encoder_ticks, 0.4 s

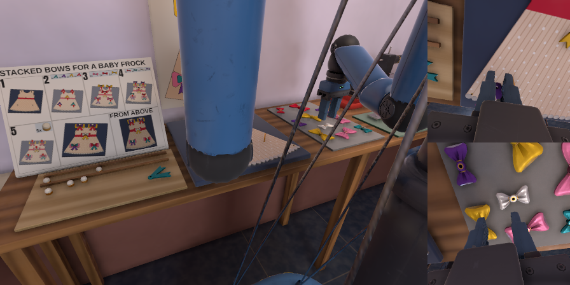R joints 23 -7 118 0 -110 -23, 360 -333 61, 0 0 -100, 0 -100 0, 37. L joints -16 -5 117 0 -112 15, 379 128 68, -1 0 -100, -1 -100 0, 14. Torso joints 747. Base. Camera -182 334 389, 80 -33 -50, -39 -92 -1
2307,1968,3386,2049,792,1789,37,1866,1988,3380,2052,773,2224,14,747,0,0,2048

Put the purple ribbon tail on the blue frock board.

2308,1968,3386,2049,792,1788,37,1856,1991,3377,2051,773,2219,0,747,0,0,2048
